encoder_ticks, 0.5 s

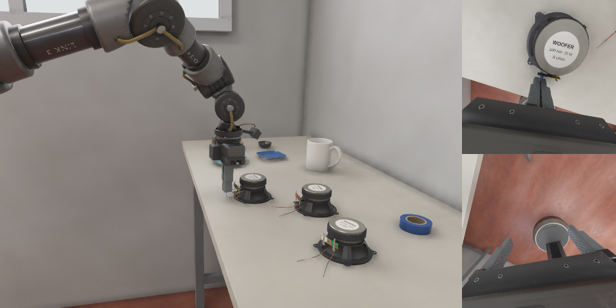R joints 135 -17 -129 74 -46 54 -172, 523 68 1061, 0 0 -100, 0 -100 0, 110. L joints 120 40 118 79 46 31 18, 332 744 872, -1 -1 -100, 81 -59 0, 1. Torso joints 663. Camera 790 45 1192, -52 81 -27, 84 54 1
3579,1855,578,2894,1521,2664,89,110,3416,2506,3388,2950,2567,2406,2255,1,663

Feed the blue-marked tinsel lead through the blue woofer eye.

3579,1856,578,2894,1521,2664,89,110,3416,2504,3387,2951,2564,2394,2253,5,663
